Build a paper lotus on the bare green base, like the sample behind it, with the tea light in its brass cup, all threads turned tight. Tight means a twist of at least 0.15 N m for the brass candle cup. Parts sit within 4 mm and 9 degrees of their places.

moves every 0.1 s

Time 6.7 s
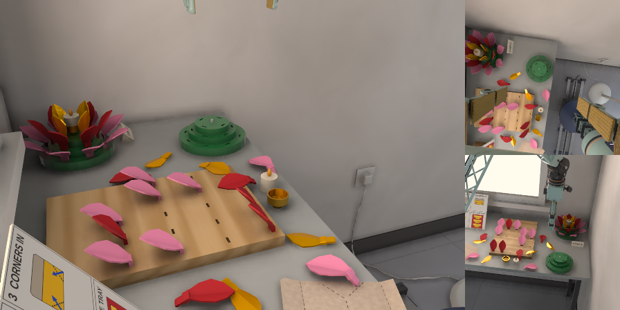C529 R503545492500600500594500534176e591389459

hold
B495500500
B483500500
B469500500
B463500500
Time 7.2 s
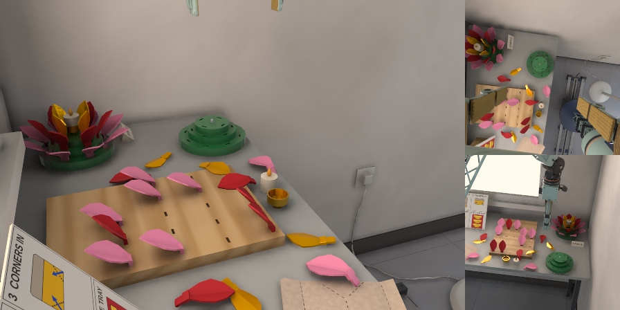C529 R506545483500600499594500534176e593390452

B468500500
B483500500
B496500504
B502500512
B502500522
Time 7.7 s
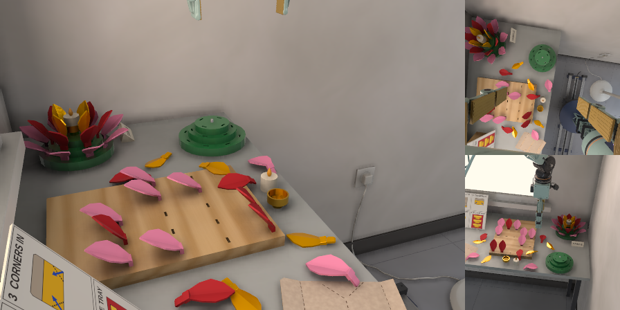C529 R506545473500600500593500536176e596389443

B501500532
B500500542
B499500551
B499500559
B500500565
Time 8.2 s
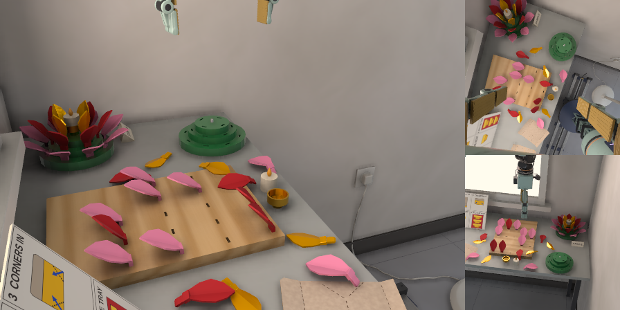C529 R498545443500600500586500551176e591389427

B500500570
B500500575
B500500578
B500500578
B500500577
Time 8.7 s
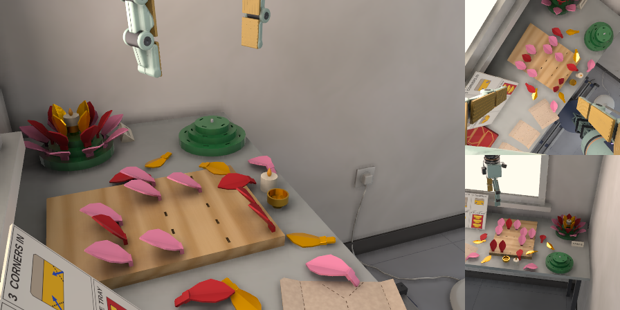C529 R495545389500600501568499573176e588390400

B500500577
B500500574
B500500569
B500500563
B500500557
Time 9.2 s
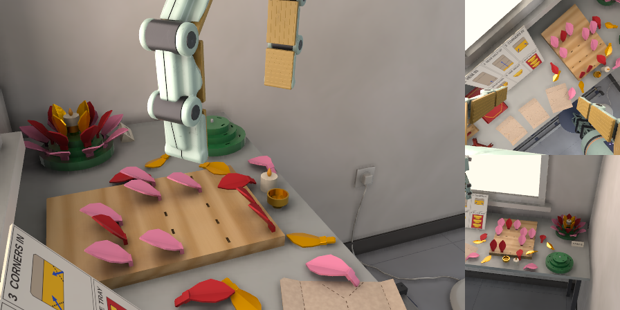C529 R508545335500600501544499590176e593390374

B500500549
B500500539
B500500530
B500500520
B500500510
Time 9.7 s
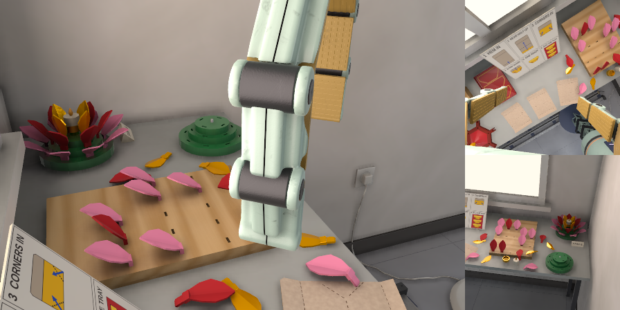C529 R517545314500600501533499594176e599389362

hold
hold
hold
hold
hold
R500502500
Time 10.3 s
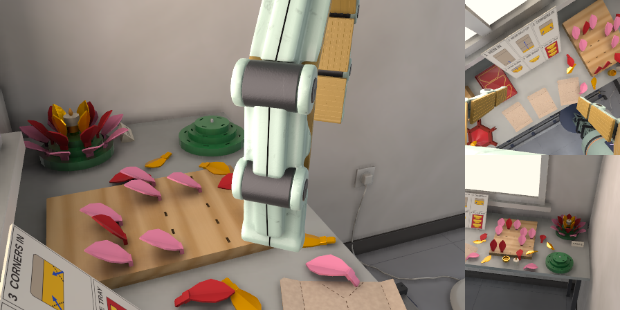C529 R518545314500600500532500595176e599389362

R500508500e500508500
R500515500e501516500
R500521500e500521500
R500524500e499522499
R500526500e498522498
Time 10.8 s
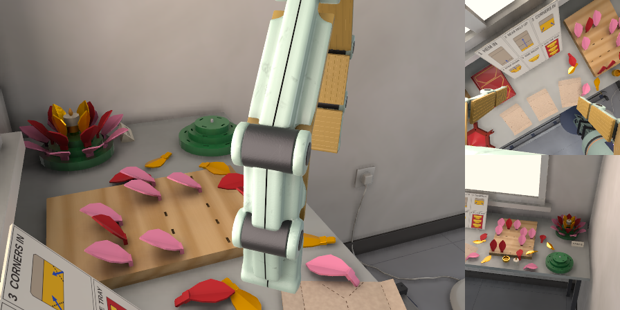C529 R518554314500600500532500595176e598398362

R500523500e499521499
R500520500e501520500
R500518500e501520500
R500519500e501520500
R500520500e500520500
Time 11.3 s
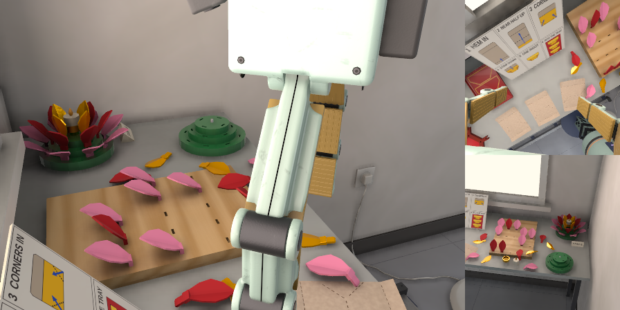C529 R518565314500600500532500595176e598409362

R500521500e500520500
R500520500e501520500
R500520500e501521500
R500518500e502520500
R500514500e503518501
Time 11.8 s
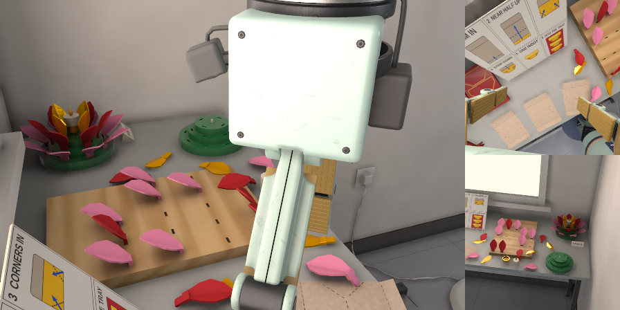C529 R518577314500600500532500595176e598421362

R500506500e502510501
hold
hold
hold
hold
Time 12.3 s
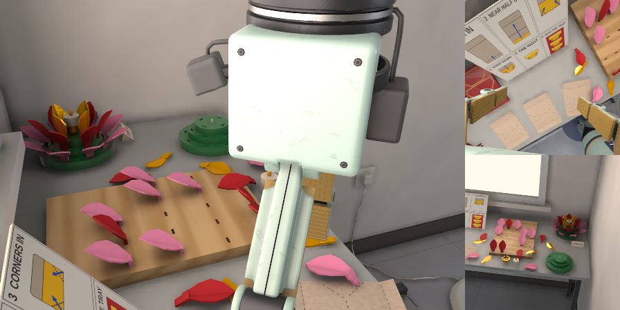C529 R518579314500600500532500595176e599423362

R501503507500498500497
R502505515500495500486
R502508527500491500500
R503510538500487500485
R504513546500484500500
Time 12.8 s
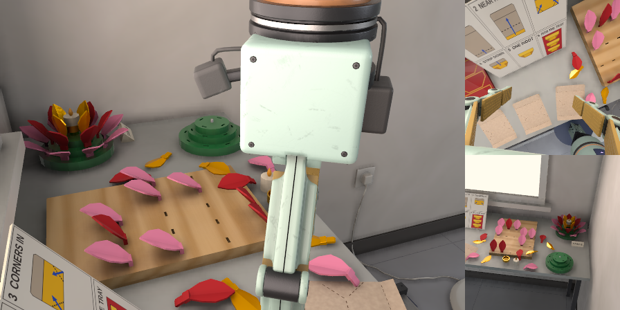C529 R518582325500600500519500598153e598422367

R505513550500483500485
R505514551501483500500
R505514552502484500484
R505515551502483500500
R504514551502483500484
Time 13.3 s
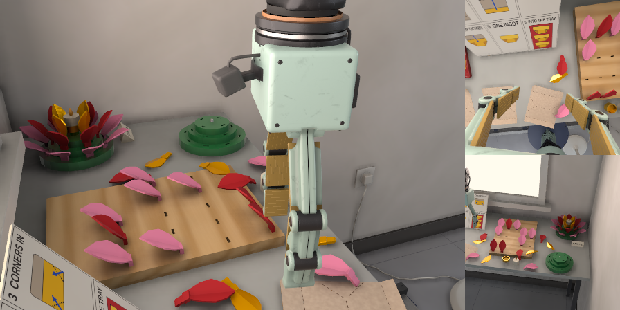C529 R521590353500600499486501599125e597419381

R504514551502483500500
R504514551502483500485
R505514551502483500500
R505514551502483500484
R504514552502483500500
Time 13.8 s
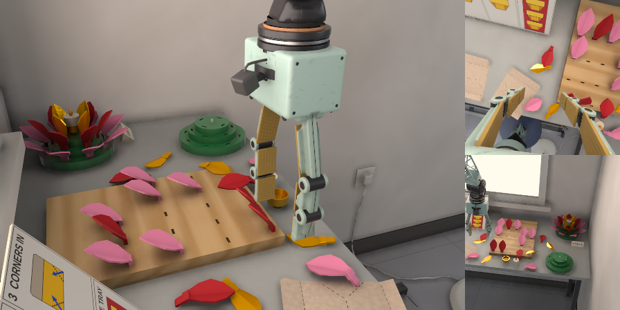C529 R523597379500600498457502590098e593419394

R504514551502484500484
R504514551502483500500
R505515551503483500485
R505515551503483500500
R504514550502483500487
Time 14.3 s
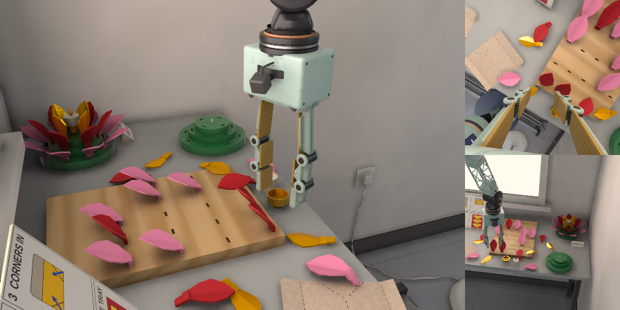C529 R525606409500600498428501569065e588422410

R504513548502484500500
R504512543502486500494
R503509531503490501500
R501506519503494500500
R500502508502497500500
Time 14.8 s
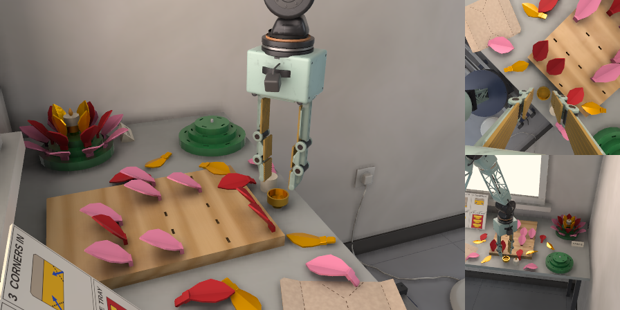C529 R527611429500600498414501552051e585425422

hold
hold
hold
hold
hold
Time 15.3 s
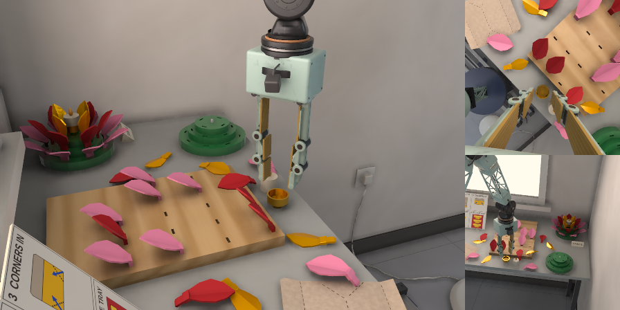C529 R527612430500600500413500550051e585425422

hold
R500506500500500500505
R500513501500500500506
R500520501
R500523501
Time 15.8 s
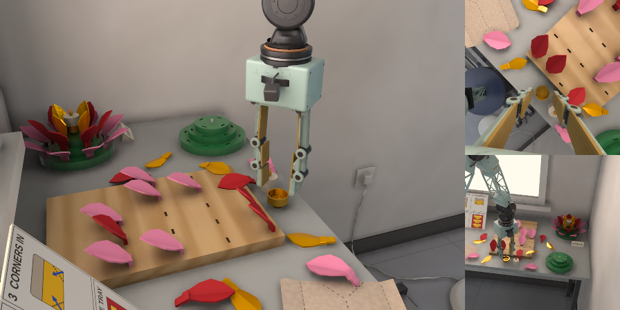C529 R527617430500600500413500550057e581428422

R500520500
R501513500
R500505500
hold
hold
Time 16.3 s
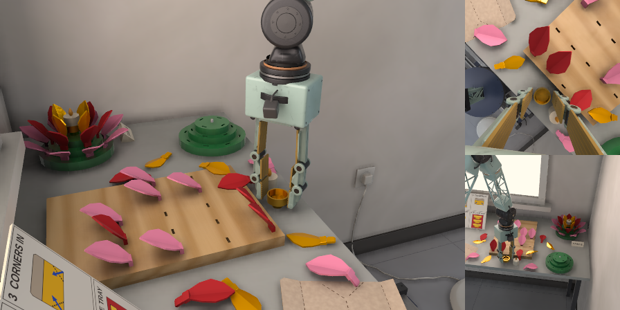C529 R527623430500600500413500550057e576431423

R500500500500500500481
hold
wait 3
R500500500500500500493
hold
hold
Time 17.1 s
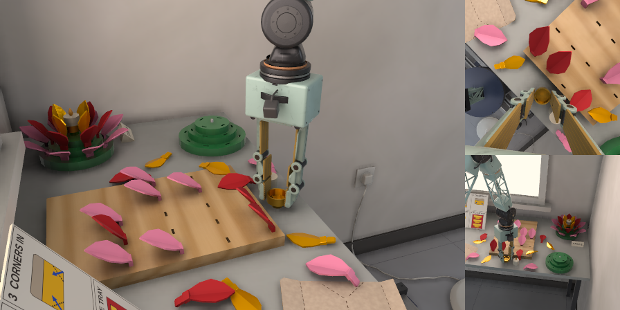C529 R527623430500600500413500550044e576431423

R500494500
R500486500
R499472502500499500500
R497462506500497500500
R495456513500495499500
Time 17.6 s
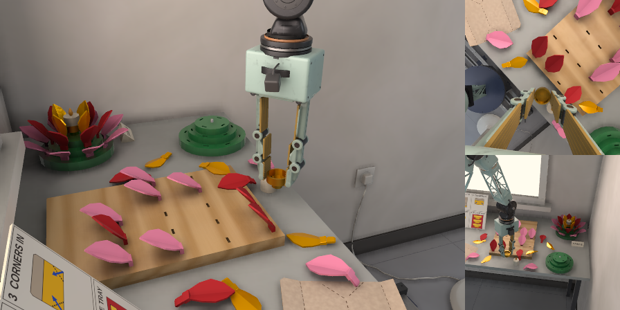C529 R526609432499600500412499547044e585425422

R490459521500492499500
R484473533500487499500
R479488542500484500500
R477499547501483500500
R477500548502483501500
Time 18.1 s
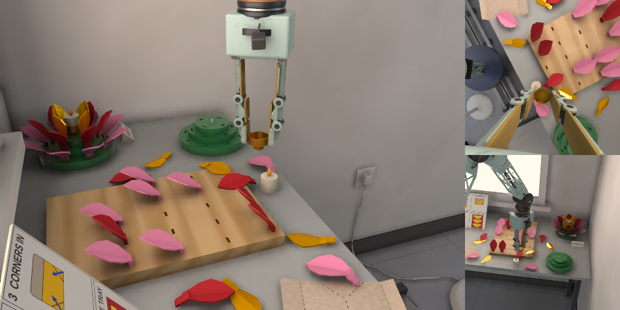C529 R516599452501600498402501522044e589423431

R477501549502483501500
R478501549502483501500
R477501548502483501500
R477501548502483502500
R477502548502482501500
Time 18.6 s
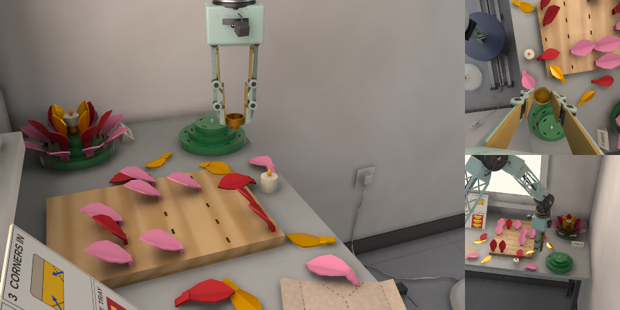C529 R504599476501600499400501492044e582432446

R477501548502482501500
R477501548502483501500
R478502548501484502500
R479506543501485502500
R483510536502487501500
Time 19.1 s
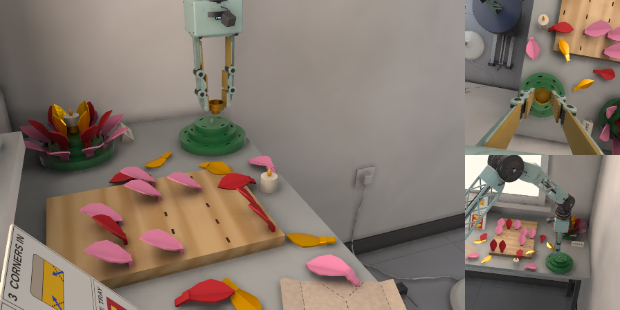C529 R491600503501600498409500459044e574443460

R489513522502492501500
R496514509502497502500
R499509501502499502500
hold
hold
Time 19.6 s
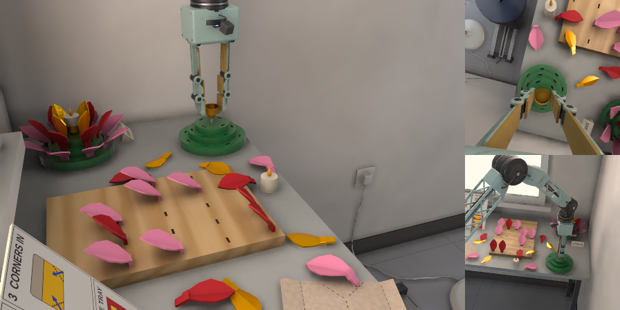C529 R489605506500600500411500454044e571447463

hold
R500501500
hold
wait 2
R500501500
R500502501
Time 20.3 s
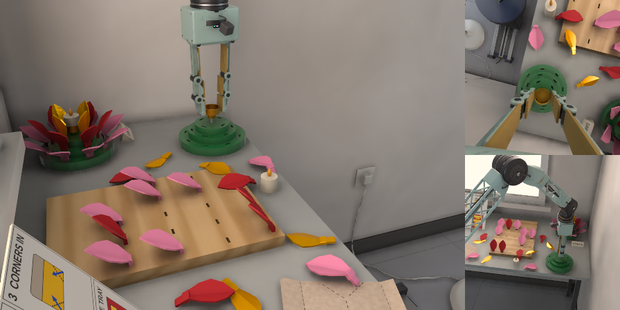C529 R489605506500600500411500454044e571447463

R500504501
R500505500
R500505500
R500504500
R500503500
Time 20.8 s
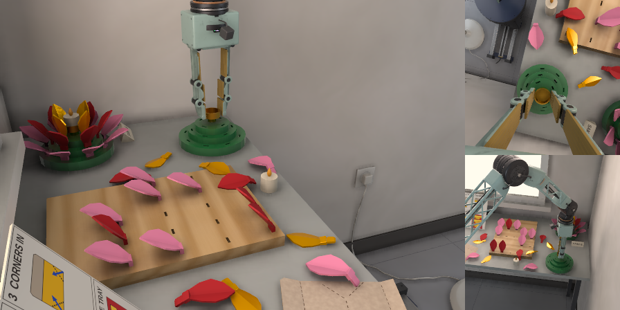C529 R489608507500600500411500454044e570448464

R500502500
hold
hold
R500502500500517500500
R500502500500534500500
R500502500500540500500
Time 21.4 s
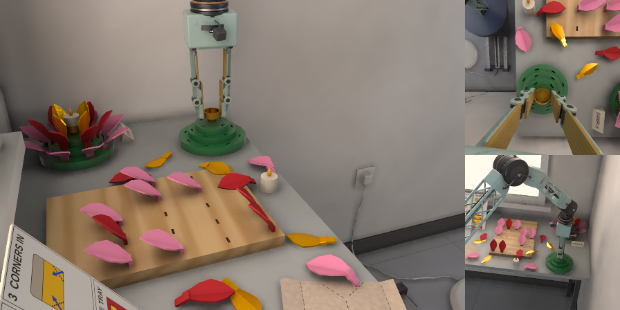C529 R489608507500600500401500486044e570448464

R500502500500541500500
R500502500500540500500
R500502500500540500500
R500502500500540500500
R500502500500541500500
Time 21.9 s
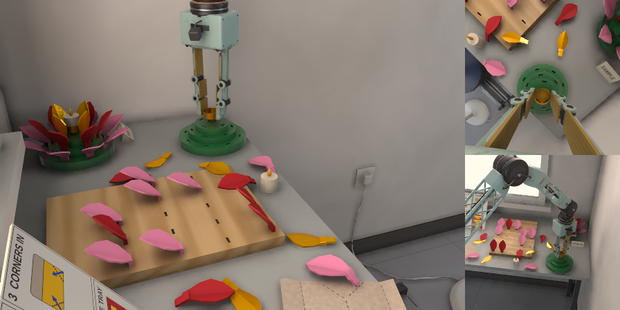C529 R489608507500600500419500558044e570449464

R500502500500541500504
R500502500500541500500
R500502500500540500500
R500502500500540501500
R500502500500540501500
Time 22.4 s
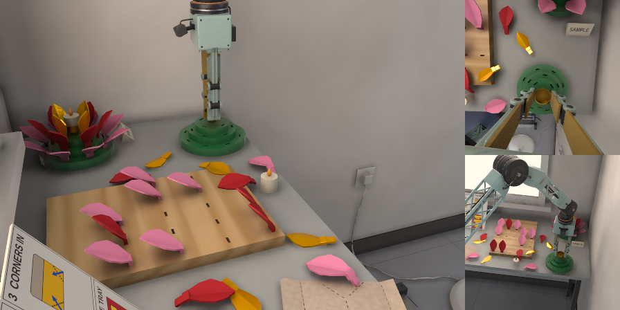C529 R489608507500600500483499599044e570448464

R500502500500540500500
R500502500499541499500
R500502500499541500500
R500502500500540501500
R500501500500540500500
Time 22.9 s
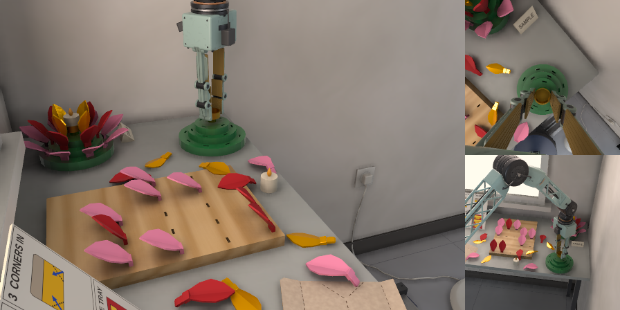C529 R489608507500600500557500582044e570448464

R500501500500540500500
R500501500500540500500
R500501500500540500500
R500501500499539500500
R500501500500539500500
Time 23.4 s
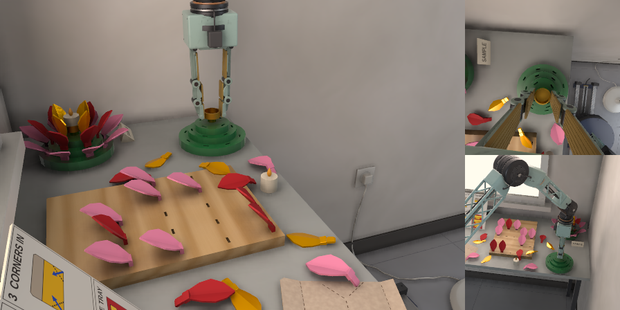C529 R489608507500600500598500520043e570449464

R500501500500540500500
R500501500500540500500
R500501500500540500500
R500501500500540500500
R500501500500540501500
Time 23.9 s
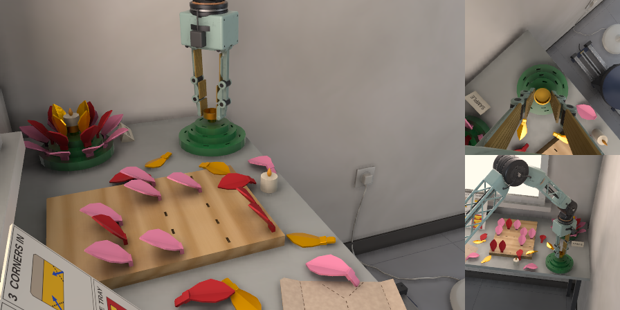C529 R489608507500600500584500445043e570449464

R500501500500540501500
R500501500500540500500
R500501500500539500500
R500501500500539500500
R500501500499540500500
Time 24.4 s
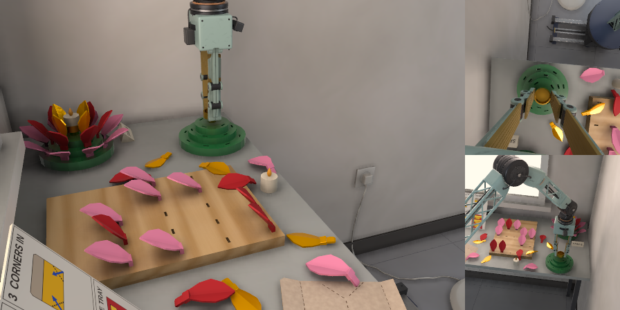C529 R489608507500600500522500403043e570449464

R500501500500539500500
R500501500500534500500
R500501500500526500511
R500501500500514500500
hold
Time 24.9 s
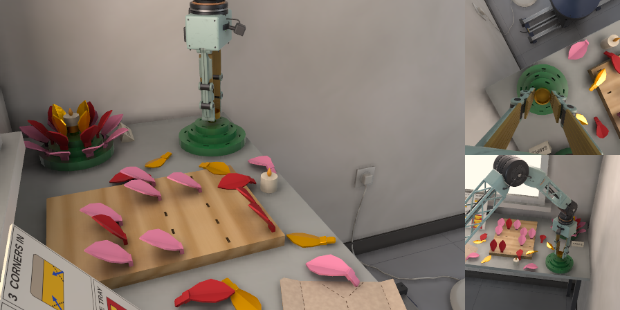C529 R489608507500600500475500403050e570449464

hold
hold
hold
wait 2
R500500500500483500500
R500500500500465500500
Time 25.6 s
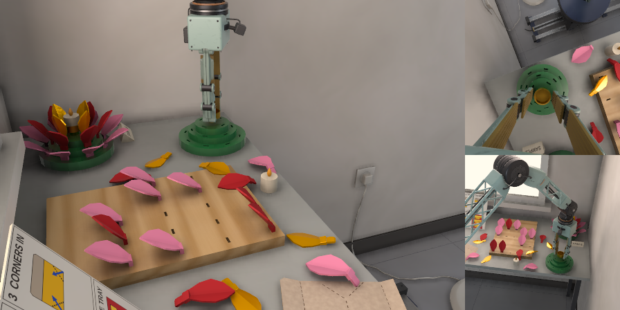C529 R489608507500600500493500400055e570449464

R500500500500459500500
R500500500500459500500
R500500500500460500500
R500500500500460500500
R500500500500460500500
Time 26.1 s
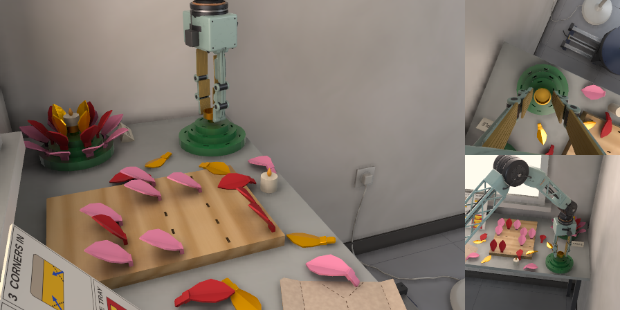C529 R489608507500600500566500425055e570449464

R500500500500460500500
R500500500500460500500
R500500500500460500500
R500500500500460500500
R500500500500459500500
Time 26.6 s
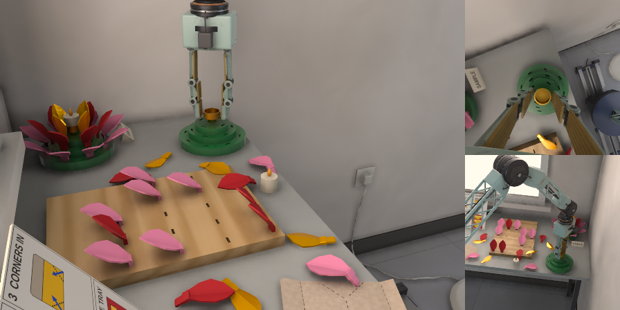C529 R489608507500600500600500493055e570449464

R500500500500460500500
R500500500500460500500
R500500500500460500500
R500500500500460499500
R500500500500460499500
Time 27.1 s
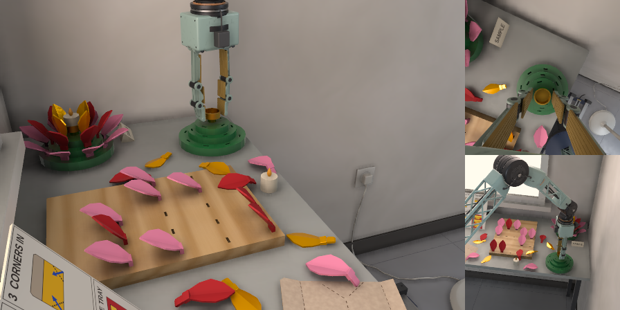C529 R489608507500600500576500565055e570449464

R500500500500459500500
R500500500500460500500
R500500500500460500500
R500500500500459500500
R501500500500460500500
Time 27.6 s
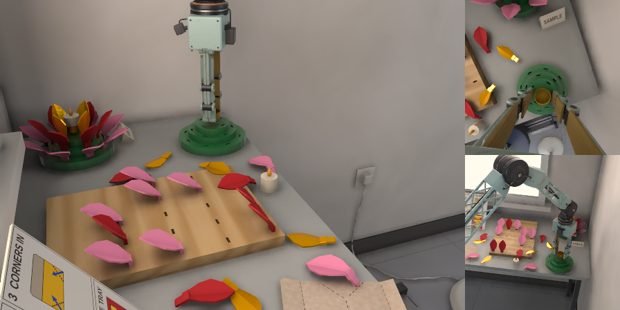C529 R489608507500600500515500599055e570449464

R500500500500460500500
R500500500500460500500
R500500500500460500500
R500500500500460500500
R500500500500460500500
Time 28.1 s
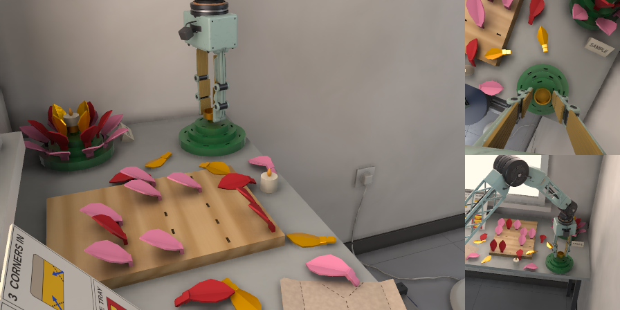C529 R489608507500600500435500576055e570449464

R500500500500460500500
R500500500500462500500
R500500500500467500500
R500500500500476500500
R500500500500489500500
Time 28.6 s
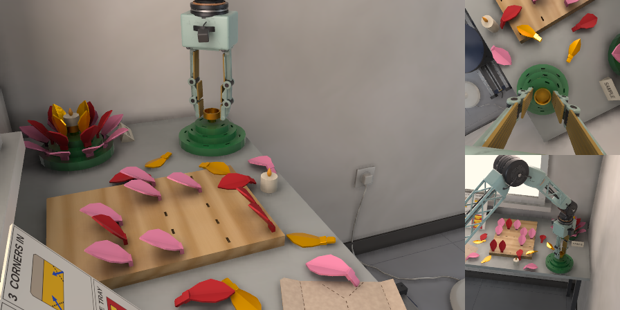C529 R489608507500600500404500526055e570449464

hold
R500500500500500500500
R500500500500500500483
hold
hold
hold
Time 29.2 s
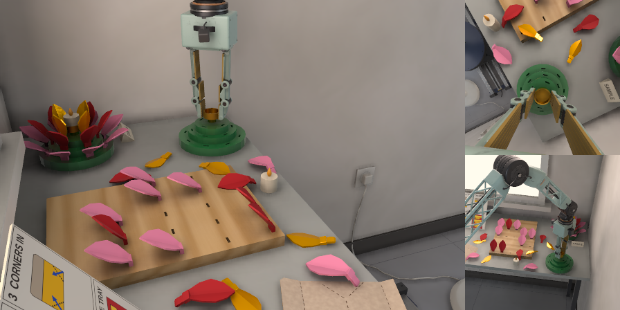C529 R489608507500600500403500526044e570449464

R500500500
hold
R500500500500508500493
R500500500500524500500
R500500500500536500504
R500500500500540500500
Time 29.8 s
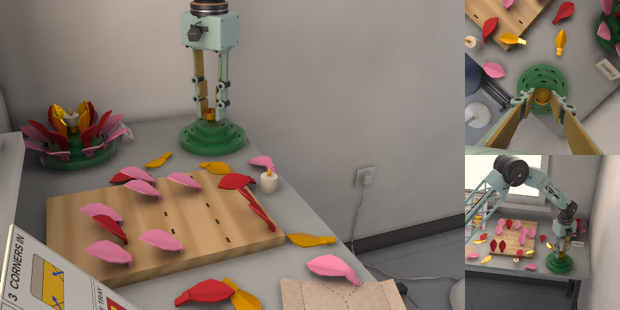C529 R489608507500600500417500555044e570449464

R500500500500541500500
R500500500500540500500
R500500500500540500500
R500500500500540500500
R500500500500540500500
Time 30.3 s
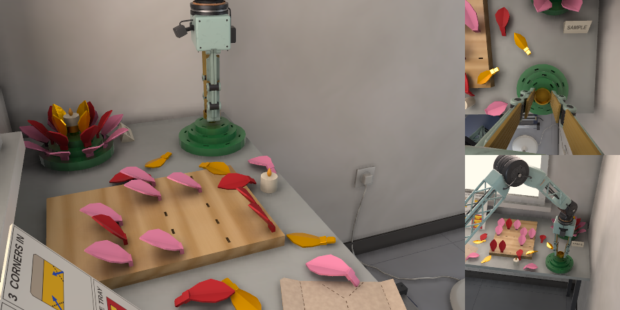C529 R489608507500600500480500598044e570449464

R500500500500540500500
R500500500500540500500
R500500500500540500500
R500500500500541500500
R500500500500540500500
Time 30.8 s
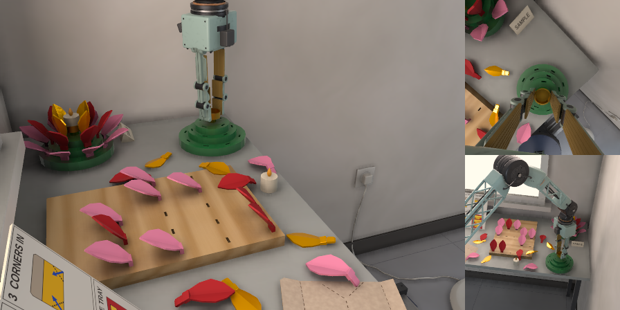C529 R489608507500600500561500579044e570449464

R500500500500540500500
R500500500500541500500
R500500500500540500500
R500500500500540500500
R500500500500540500500
